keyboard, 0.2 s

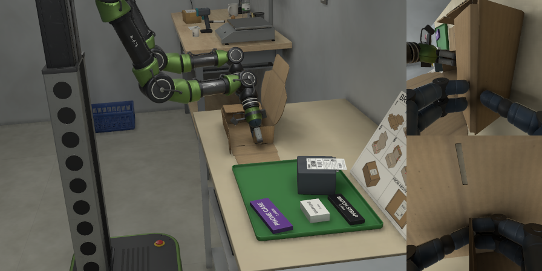R 169 767 1773, 19 98 4, -5 -3 100, 0, tips 0 -9 126, 12 5 127, -12 5 128. L 134 695 2015, 12 46 -88, 4 88 47, 13, tips 0 16 129, 12 -14 131, -12 -14 130. Base. Camera 1589, -2 38 93, 100 5 0

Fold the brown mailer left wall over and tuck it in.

-
